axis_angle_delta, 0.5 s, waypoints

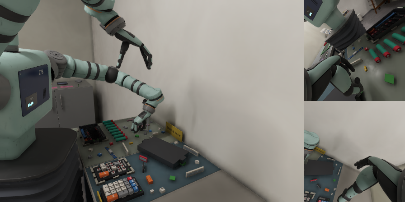R 405 5 1225, 0 0 -100, 100 0 0, 81, tips 13 -10 103, 18 89 104, 3 90 105. L 434 225 864, 0 6 -100, 79 62 4, 11, tips 15 -23 90, 15 -56 91, 5 -37 62. Base. Camera 390 -612 1297, 12 95 -30, 99 -12 2

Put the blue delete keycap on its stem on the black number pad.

right position: 0.0 0.0 0.0
left position: 5.0 8.5 -0.1; rotation: -0.05 -0.02 1.00 38.3; thumb: 0.0 0.0 0.0; index: 0.0 0.0 0.0; middle: 0.0 0.0 0.0
base: 0.0 0.0 0.0
